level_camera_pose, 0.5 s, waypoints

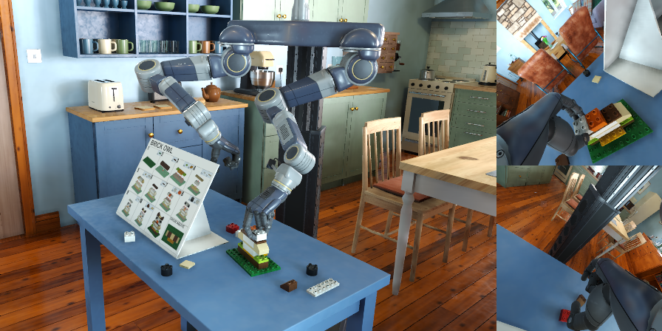R -66 454 1463, 0 100 0, 83 0 56, 26, tips 16 19 107, 16 76 108, 6 44 74, -10 40 66, -21 39 60. L 47 538 1170, 0 100 0, 87 0 49, 25, tips 15 -27 124, 24 -67 125, 7 -67 125, -10 -43 56, -22 -42 51. Base. Camera 641, 1 28 96, 100 -3 0
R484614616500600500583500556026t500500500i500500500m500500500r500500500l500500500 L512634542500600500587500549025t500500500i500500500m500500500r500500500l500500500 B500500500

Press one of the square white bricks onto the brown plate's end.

Rt500499500i499500500r500500499 L512637542500600500587500549011t504465485i497520493m498520492
